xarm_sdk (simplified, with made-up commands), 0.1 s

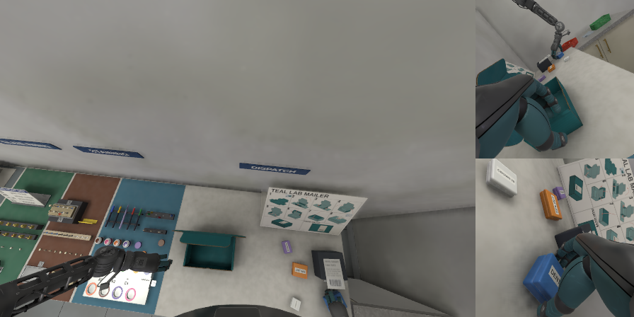R -77 -441 25, 18 -43 -89, 93 37 0, 73, tips 15 3 125, 24 91 125, 6 91 125, -10 40 66. L 93 326 132, -3 -25 -97, 9 96 -26, 34, tips 15 -22 125, 24 -71 125, 6 -71 125, -10 -40 66. Base. Head 0 66. Camera 220 0 966, 41 0 -91, 0 -100 0
right.set_servo_cartesian([-77.4, -441.0, 25.1, 179.7, 27.7, 111.7])
right.set_gripper_position(647)
right.move_thumb(15.2, 3.0, 124.7)
right.move_index(23.9, 91.1, 125.4)
right.move_middle(5.9, 91.1, 125.2)
right.move_ring(-10.0, 39.9, 65.5)
left.set_servo_cartesian([93.2, 325.6, 131.6, -165.2, -0.3, 174.5])
left.set_gripper_position(300)
left.move_thumb(15.4, -22.4, 124.5)
left.move_index(24.0, -71.2, 125.1)
left.move_middle(6.2, -71.3, 125.2)
left.move_ring(-9.8, -40.3, 66.0)
base.move(0.0, 0.0, 0.0)
head.move(0.0, 65.9)

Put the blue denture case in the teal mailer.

right.set_servo_cartesian([-77.9, -441.2, 25.5, 179.8, 27.6, 111.7])
right.set_gripper_position(605)
right.move_thumb(15.2, 7.1, 124.7)
right.move_index(23.9, 86.1, 125.4)
right.move_middle(5.9, 86.1, 125.2)
right.move_ring(-9.9, 39.9, 65.6)
left.set_servo_cartesian([93.3, 325.3, 131.7, -165.2, -0.3, 174.5])
left.set_gripper_position(303)
left.move_thumb(15.3, -22.5, 124.5)
left.move_index(24.1, -71.1, 125.1)
left.move_ring(-9.8, -40.4, 65.4)
base.move(0.0, 0.1, 0.0)
